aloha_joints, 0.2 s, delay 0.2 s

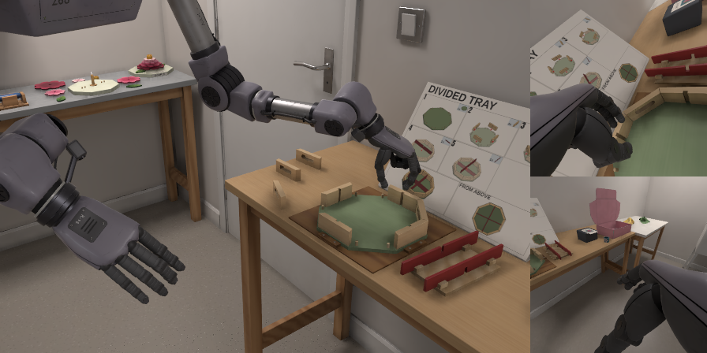R joints -18 12 130 32 -69 18, 380 -203 181, 0 51 -86, 100 0 0, 96, tips 15 -12 123, 26 105 124, 5 106 125, -16 106 122, -40 102 103. L joints 9 14 81 -7 -56 32, 537 423 87, 4 3 -100, -88 -47 -5, 33, tips 15 -23 124, 23 -71 125, 5 -71 126, -11 -41 65, -27 -38 58. Torso joints 586. Base. Camera 879 -606 610, -51 74 -43, 82 57 -1
[0.164, 0.236, 1.407, -0.122, -0.970, 0.565, 0.34, 0.015, -0.023, 0.124, 0.023, -0.071, 0.125, 0.005, -0.071, 0.126, -0.011, -0.041, 0.065, -0.027, -0.038, 0.058, -0.320, 0.203, 2.269, 0.552, -1.204, 0.321, 1.00, 0.015, -0.012, 0.123, 0.026, 0.105, 0.124, 0.005, 0.106, 0.125, -0.016, 0.106, 0.122, -0.040, 0.102, 0.103, 0.586, 0.000, 0.000, 0.000]

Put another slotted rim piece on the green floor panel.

[-0.152, 0.304, 1.717, -0.226, -1.112, 0.927, 0.34, 0.015, -0.023, 0.124, 0.023, -0.070, 0.125, 0.005, -0.071, 0.126, -0.012, -0.041, 0.065, -0.027, -0.038, 0.059, -0.320, 0.202, 2.269, 0.550, -1.203, 0.321, 1.00, 0.015, -0.012, 0.123, 0.026, 0.105, 0.124, 0.005, 0.106, 0.125, -0.016, 0.106, 0.122, -0.040, 0.102, 0.103, 0.586, 0.000, 0.000, 0.000]
